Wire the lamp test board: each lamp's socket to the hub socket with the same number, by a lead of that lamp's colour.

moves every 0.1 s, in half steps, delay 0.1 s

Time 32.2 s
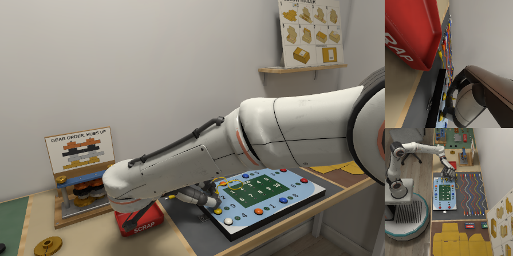C518 R517595389583555513493488599000t524554654i529578657m510564589r485561579l468560572e548515298

R502498496t499498500i495502500
R505490498t500497500i499502500
R509482500499500502500t500497500i499503500
R511482501t500495500i499506499m500499503r500499502l500499502
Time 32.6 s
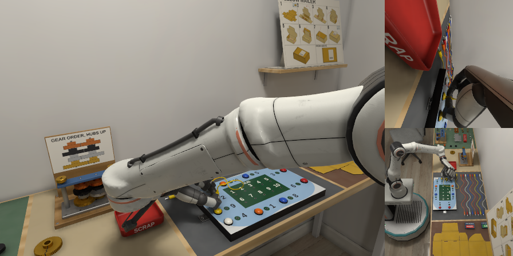C518 R517594389583555512493488599000t523553655i527580658m510564589r485561579l468560572e548515298

R511486501501500503500t500497500i498506499m500499508l501497506
R506492501t501498500i499503499m499498512r500497509l501498505
Rm499498510r500498506l502498507
Ri500499500m499500508r500496506l501500504
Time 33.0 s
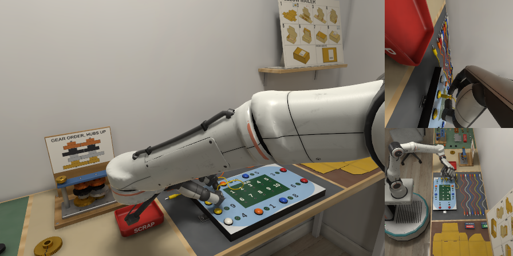C518 R519591389582556512493488599004t523549654i525586657m509562596r486559583l469557577e551514297

Rt501504500i500497500m500501505r500499508l501498506
Rt500505500i500495500
Ri500495500r500501504l501499503
Rt500503500i501495500m500500501
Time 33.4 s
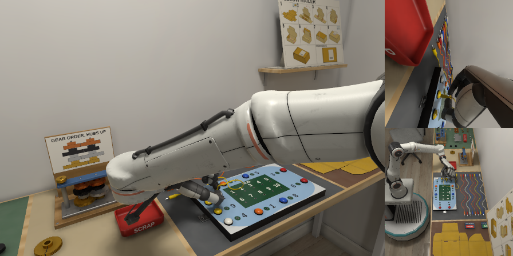C518 R519591389582556512493488599000t524552654i526583657m509562604r486556593l469555584e551514297

Rt500503500i501495500
Rt500503500i500495500
Rt500498500i500498500
Rt501504498i501495497m500500499r500500499l500500499
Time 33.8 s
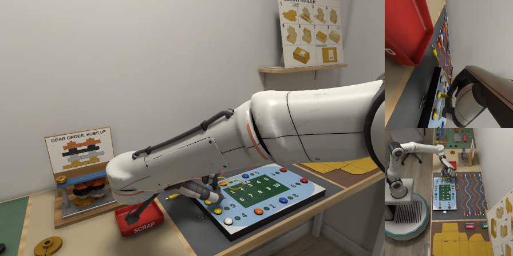C518 R519591389582556512493488599000t524554655i526578657m509562605r486557594l470555584e551514297

Rt501509496i502491495m500500496r500500496l501500496
Rt502513494i502488493m500500495
R503500499m500500495r500500496l501501496
R503502499m500500495r500500496l501501496
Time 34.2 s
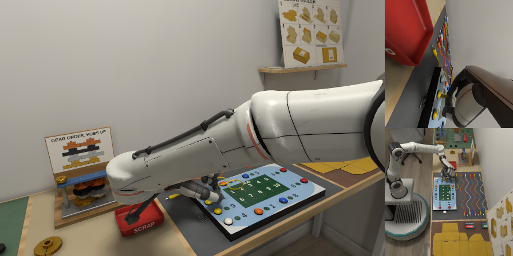C518 R519591389582556512493488599000t524555654i526577656m509562602r486557591l470556581e551514297

R503506499m500500496r500500496
R504510500m500500496r500501496l500501497
R505512498m500500496r500501496l500501497
R505514498
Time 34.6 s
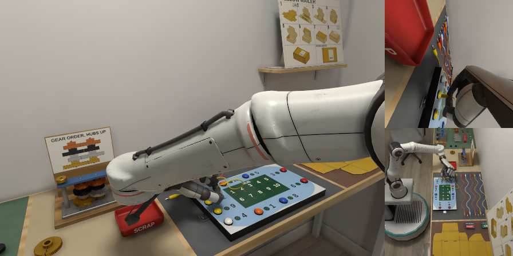C518 R519592389582556513493488599000t523556654i526576656m509562596r486557586l470557577e551514297

R505514498m500500496r500501496l500501497
R505514498
R506514497498500499500m500501497r499502498l500501498
hold
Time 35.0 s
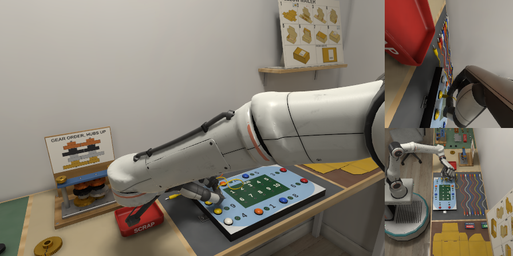C518 R519593389581557513493487599000t522556653i526577656m509562591r486558581l469558573e551514297

R505512498m500502498r499502499l500501499
hold
Rr500502499
hold
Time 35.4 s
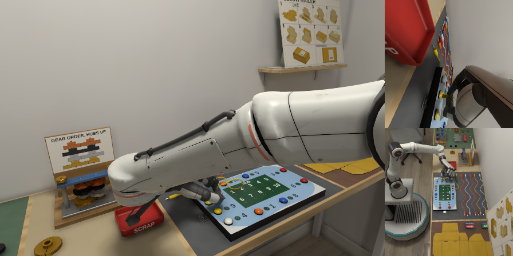C518 R519593389581557513493488599000t522556653i526577656m509564589r486560580l469559572e551514297

hold
R505508498t503509497i502490496
R505504498t503508497i502491496
R505502498t503504498i501495497m500500503r500499502l501499502
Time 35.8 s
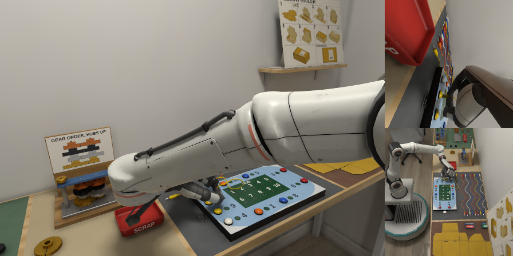C518 R519593389581557513493488599000t522556653i526577656m509564589r486561580l469559572e551514297

R505500498t502497500i499503499m500497510r500497509l501498504
R505500498t501492501i498508501m499499510r500498507l501497510
R504500497t501492501i499508501m499499507r500498510l501498506
R496496498t500493501i499506501m500500503r500499507l500499503
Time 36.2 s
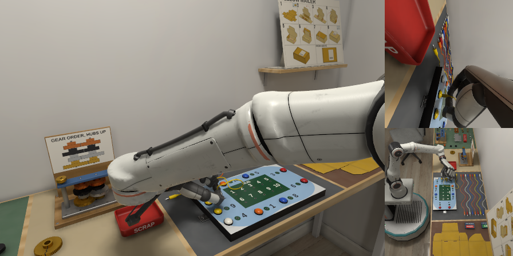C518 R519592389582556512493488599000t524553653i526581656m509562597r486558587l469557577e551514297

R488490498499498502500t500498500i500502500m500500503r500498504l500500502
R480476499499494511500m500500503r500500502
R477460497497488519500t500498500i500501500m500500503l501500502
R479456501493482526500m500500503l501500502
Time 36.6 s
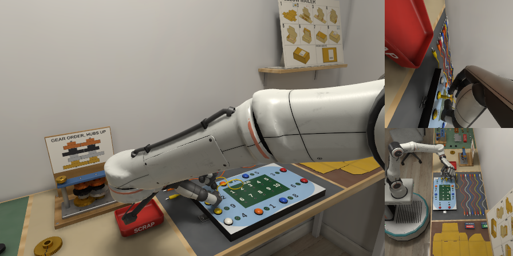C518 R517590389580559514492489599005t524547654i525586657m509562601r486557593l469556582e552513296

R481464506493480530500m500500503
R481474515492480532500i500501500l500499502
R479482518491480531500
R481488519489480530500
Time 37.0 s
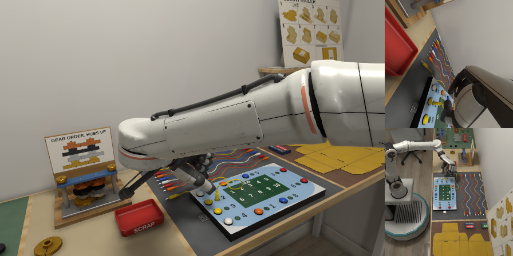C518 R511584391564574520480491598008t524545654i525588657m509562605r486557594l470556584e562510289

R481490519489480530500
R480492521488482532500
R480494521488482532500
R480496521489480530500
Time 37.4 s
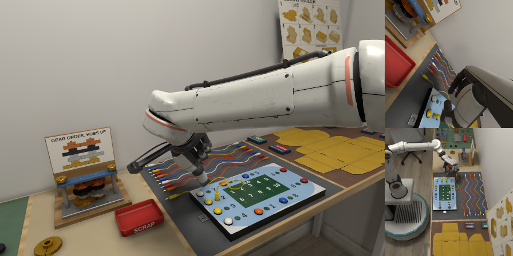C518 R504583395543588520468495594008t524545654i525588657m509562605r486557594l469555585e569510286

R480500521487480529500
R479502523484482530500
R479504523483482529500
R479506523484482527500
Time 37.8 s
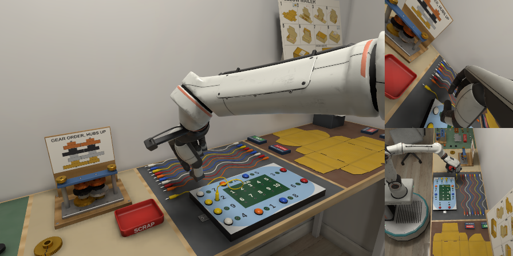C518 R498584400521597514455497589008t524545654i525588657m509562605r486557594l469555585e570510285

R481510524484484527500
R481514524481484528500
R484520521482484527500
R490534515481484524500
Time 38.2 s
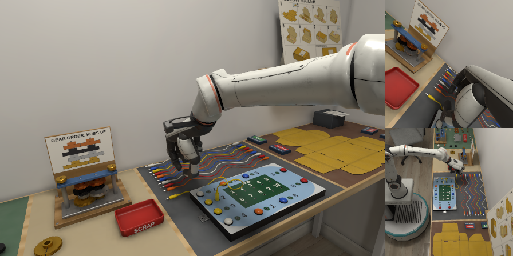C518 R492586404501600502444499583008t524545654i525588657m509562605r486557594l469555585e568510291

R496544507482486522500
R500538504486490518500
R504524502490494511500
R503512499495498506500
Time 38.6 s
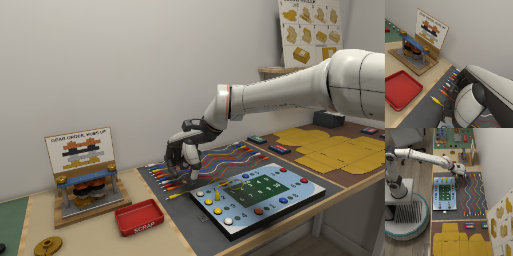C518 R489593405487599489436500577008t524545654i525588657m509562605r486557594l469555585e565511298

hold
hold
R503500499
hold
hold
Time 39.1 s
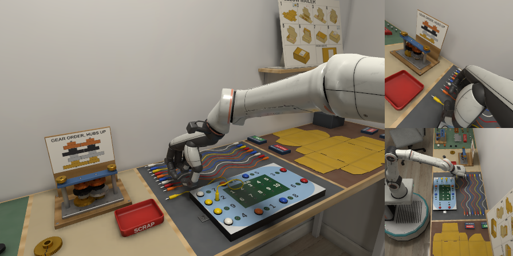C518 R489595405484598487435500576008t524545654i525588657m509562605r486557594l469555585e565512300

hold
R498500490504498505500
R495504479511498510500
R491510470516498513500
R490516468516498513500
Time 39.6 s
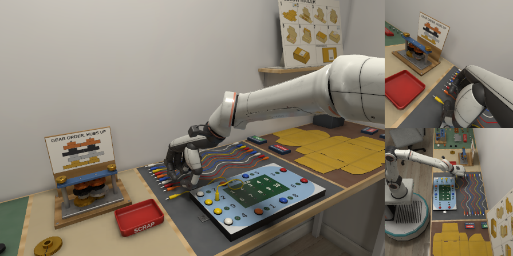C518 R488596403481598490434495575008t524545654i525588657m509562605r486557594l469555585e566511297

R496526478511500510500
R500534491
R503532495496500498500
R505522491492500494500
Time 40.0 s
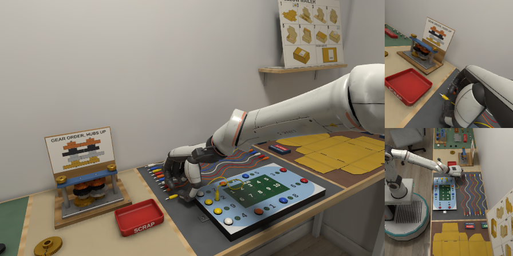C518 R486601399475597498435484574008t524545654i525588657m509562605r486557594l469555585e569510292

R508510484489500490500
R509504482488500489500
R508500484488500489500
R506502488490500493500
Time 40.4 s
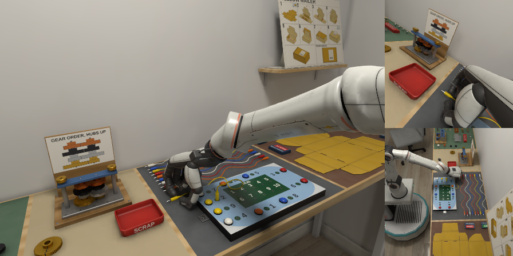C518 R488605396480598491434494575008t524545654i525588657m509562605r486557594l469555585e568510293

R504500493496498495500
hold
hold
Rt500503500i500497500
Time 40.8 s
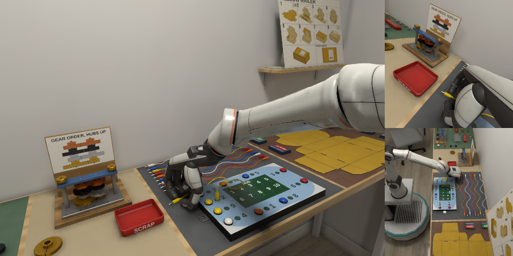C518 R489605394485598486434500575008t524545654i525588657m509562605r486557594l469555585e567511294

Rt500505500i500495500
Ri500495500
Rt500503501i500495500
Rt500502501i501495500
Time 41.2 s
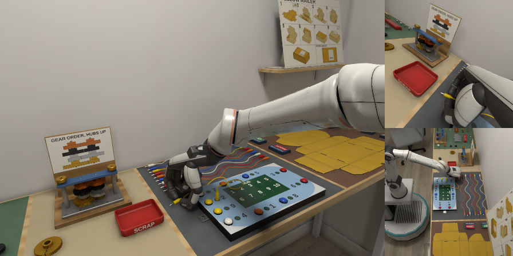C518 R489605394485598486433500575002t524549654i525585657m509562605r486557594l469555585e567511294

Rt500502500i501494500
Rt500504500i501494500
Rt500504500i500494500
Rt500499500i500499500
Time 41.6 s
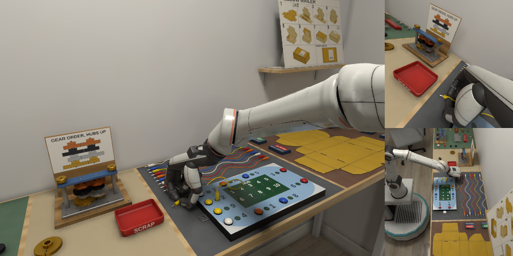C518 R489605394485598486433500575000t524552655i526578657m509562605r486557594l469555585e567511294

Rt500501499i500497498r500500499l501500499
Rt501503498i501496497m500500497r500500497l501501497
Rt501504498m500500495r500500496l501501496
Rt501504498i501496498r500500496
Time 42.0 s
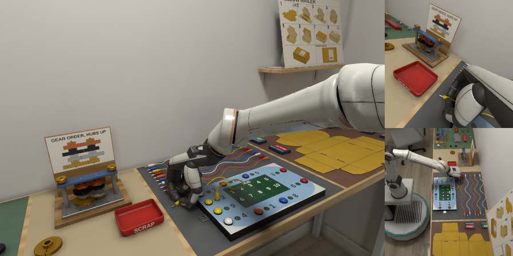C518 R489605394485598486433500575000t524552655i526577657m509562604r486557593l470555583e567511294

Rt500505498m500500495r500500496l500501496
Ri500495498m500500496r500500496
Rt500506497m500500496r500501496l501501497
Ri501494497m500500496r500501496l501501497
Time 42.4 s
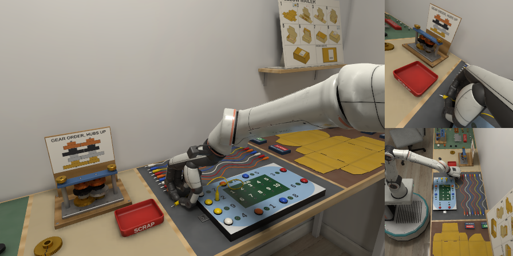C518 R489605394485598486433500575000t525553655i526577657m509562598r486557587l470557578e567511294

R501498498500502500500m500500496r500501496l500501497
R501494498502504496500m500500496r499501496l500501497
R501486498505508494500i501494497m500501496r499501497l500501497
R502476496510514489500
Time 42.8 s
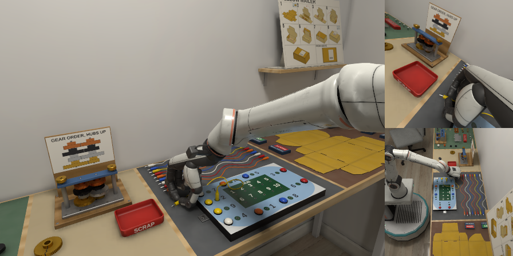C518 R489605394486598487435500576000t524553654i526576657m509562593r486558583l470558575e567510293

R505468494515520485500m500502498r500502498
R516462495515522483500
R528458499515524481500
R539456502514526478500
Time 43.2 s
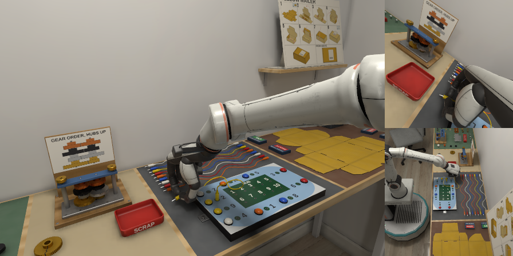C518 R491599394494600498446499584000t524553654i526576657m509564590r486560580l469559573e570510286

R546454503515526476500
R548454502513524475500
R548456502511526474500
R547462504509526473500
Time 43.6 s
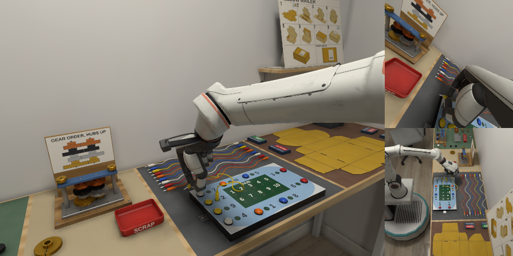C518 R501589395511599507462497593000t524553654i526576657m509564590r486560580l469559573e574510281

R547464504509526473500
R547470504508526472500
R547474504506526471500
R547482504504526471500
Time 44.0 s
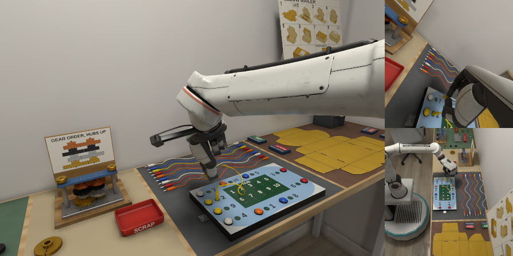C518 R512581396530595510481495598000t524553654i526576657m509564590r486560580l469559573e573510282

R549486505504526471500
R547492504501528471500
R547496504501528471500
R548500507500526470500
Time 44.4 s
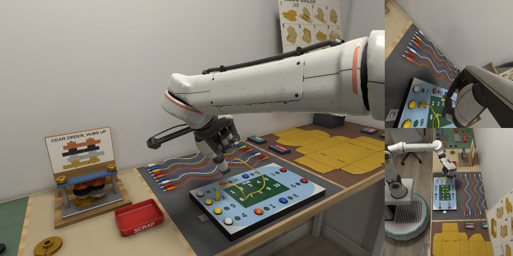C518 R524578397549587505500494600000t524553654i526576657m509564590r486560580l469559573e568510287

R549504505498528470500
R549506505497528471500
R546510506497528471500
R540518505494528472500
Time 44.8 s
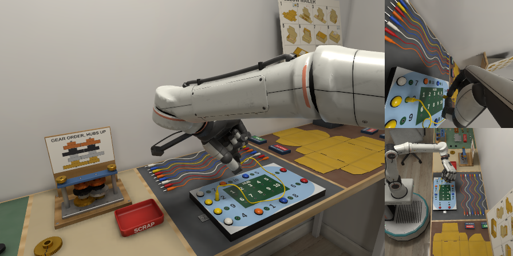C518 R535577398565576493518493598000t524553654i526576657m509564590r486560580l469559573e561511295

R531528505491526473500
R519540503491524473500
R508546502492524476500
R502538501495518484500
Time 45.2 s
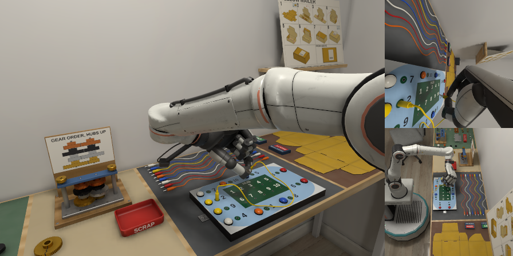C518 R542582398575562477536492593000t524553654i526576657m509564590r486560580l469559573e551516306

R502524501496510491500
R504510497497504494500
hold
R501498498500500500500
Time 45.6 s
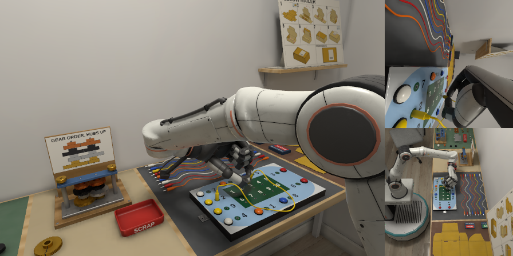C518 R542587398578554468543491590000t524553654i526576657m509564590r486560580l469559573e545520313

hold
hold
hold
R501502498498500499500
R501506498496500498500
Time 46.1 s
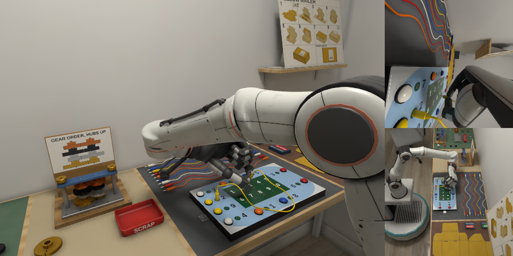C518 R542587398578554468543491590000t524553654i526576657m509564590r486560580l469559573e545520313

R499508497497500496500
R499508497497500496500
R499510497
R501510498498500499500
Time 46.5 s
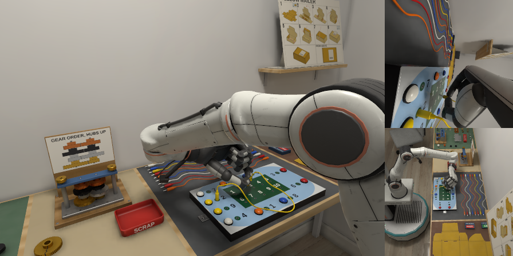C518 R541589397579552467543492590000t524553654i526576657m509564590r486560580l469559573e544521314

R501508498
R503506499
R500502500501500503500
R496498503
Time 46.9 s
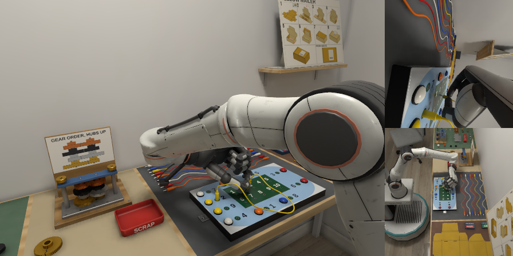C518 R541591397579551466543492590000t524553654i526576657m509564590r486560580l469559573e543522315

R495496502503500504500
R495498502
R495498502501500503500
R495500502501500503500
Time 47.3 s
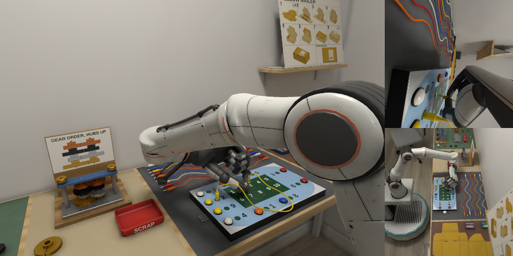C518 R540591398578553467543492590000t524553654i526576657m509564590r486560580l469559573e543522315

hold
R500498500
hold
hold
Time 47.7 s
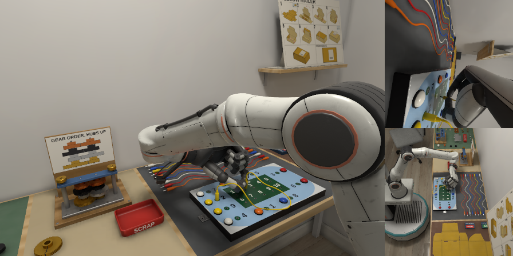C518 R539591398578554467543493590000t524553654i526576657m509564590r486560580l469559573e543522316

hold
R502500496506500501500t502511495i502489494m500499501r499500501l500500501
R502502496511500501500t503517492i504484490
R502506496t503518491r500501500
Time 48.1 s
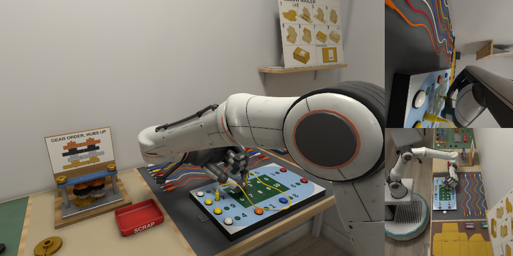C518 R539591398578555469543490590000t524553654i526576657m509563590r486560581l469559573e543522315

R501510498503500499500t503519491i504482489m500501499r500501499l501500499
R501512498t503520490i504481488
R501514498
R503516499r500501499
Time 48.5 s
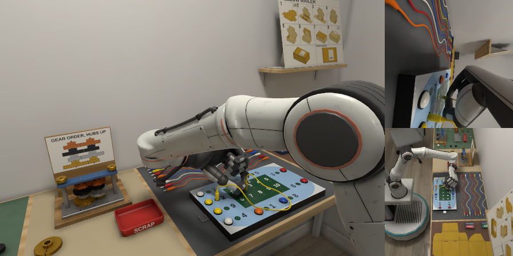C518 R539593398578555470543488589000t523554654i526577658m509564589r486561580l469559573e543521315

R504516497
R504516497
R504516497
hold
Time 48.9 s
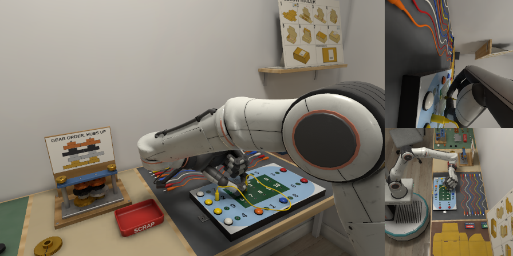C518 R539595398578556470543488589000t521554654i527577658m509564589r486561580l469559572e542522315

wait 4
R505504496t506515493i503483490l500501500
R505502496t506514494i503485491
R505500496t505509495i502490493m500499503r500499502l501499502
Rt503500499i499500497m499499508r500497509l502497507
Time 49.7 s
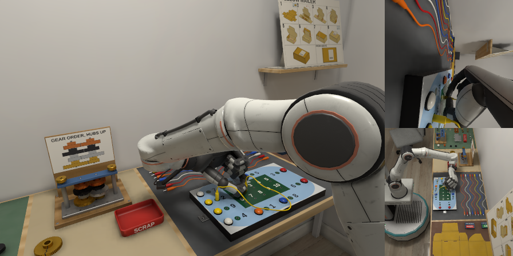C518 R539595398578555470543488589000t522554654i532577658m509564589r486561580l469560572e542522315

R502502496t502494500i494507498m499498514r500497507l501498508
R501498498t502493501i497509500m500498511r500497510l500498505
R497492501t501493501i498509500m500500508r500499507l500499502
R492486503501498503500t501495501i499504500m500500503r500498504l500500502
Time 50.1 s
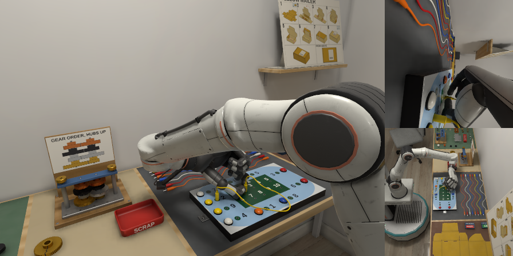C518 R539595398578555470543488589003t524549654i526584657m509561603r486557590l469556580e542522315

R487474503503492511500i499500500r500500502l500500502
R487464504506488519500l500500502
R486460506509484527500t500501500l500500502
R481466506509482530500t499500500i500502500l501500502
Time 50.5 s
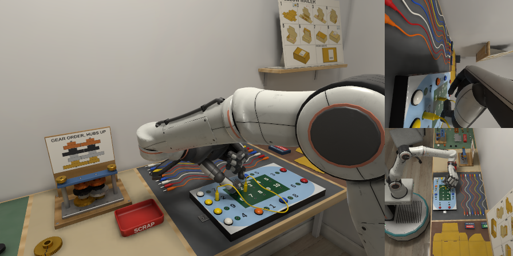C518 R535590400574563477538489592008t525545655i525586657m509562605r486557593l469556582e545519312

R475472505510480532500
R469480507509482531500l501499501
R467484508508482533500
R464486508508480533500
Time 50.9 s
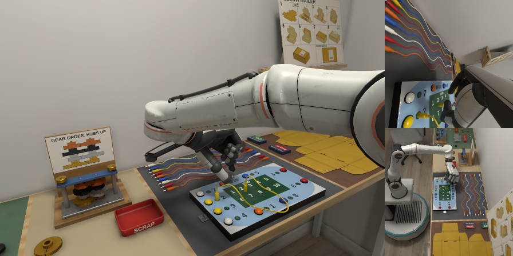C518 R528586402560579490527491596008t524545655i525588657m509562605r486557594l470556584e553514303

R466486509505482534500
R466486509503482533500
R466490509503482533500
R466492509503482533500
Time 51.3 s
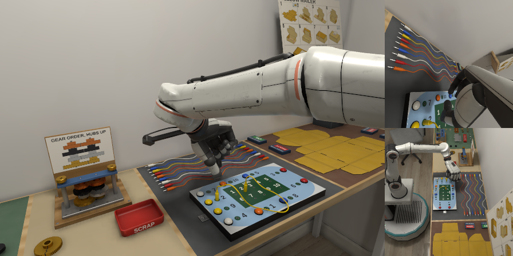C518 R519584405540592500515493599008t524545655i525588657m509562605r486557594l470555584e560512296

R465496511502482535500
R465498511502482535500
R468502510500482534500
R467504512499482533500
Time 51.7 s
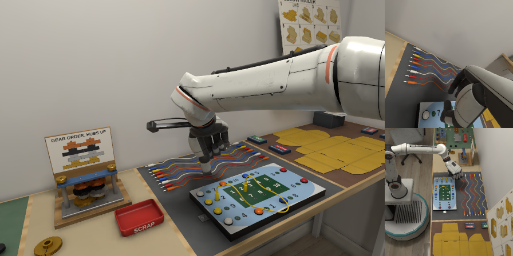C518 R509584408517599505503495600008t524545655i525588657m509562605r486557594l470555584e566510291

R465508511498484535500
R465510511498484535500
R467512512496484534500
R467516512494484533500
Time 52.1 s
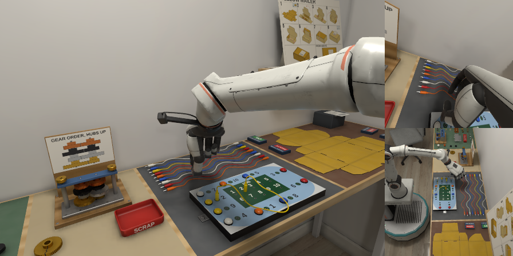C518 R500587410492600503491497600008t524545655i525588657m509562605r486557594l470555584e568510290

R466518514494484533500
R468518515494484533500
R473522513492484532500
R479526510491486531500
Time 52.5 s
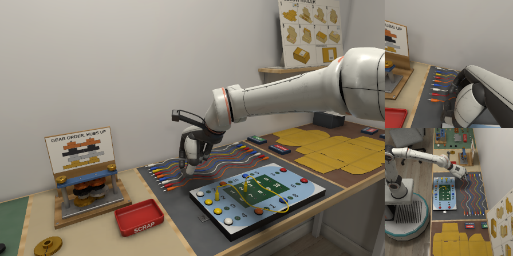C518 R490590412469595495479499598008t524545655i525588657m509562605r486557594l470555584e567510293

R487534507492486529500
R495542504492486529500
R501538503492490525500
R503526504493494517500
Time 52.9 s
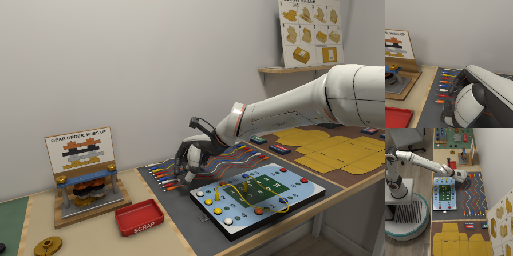C518 R486598413451586484469500595008t524545655i525588657m509562605r486557594l470555584e566512300

R502512501
hold
hold
hold
hold
